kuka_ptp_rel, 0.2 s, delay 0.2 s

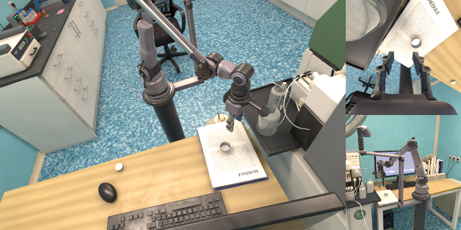R joints -40 20 131 0 94 4, 312 259 909, -5 -4 -100, 58 -82 0, 49. Camera 711 71 1506, -66 -4 -75, 19 96 -22

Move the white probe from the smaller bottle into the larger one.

PTP_REL {A1 -4.02, A2 -5.80, A3 -5.93, A4 0.02, A5 -5.41, A6 2.28}
GRIP(40.4)
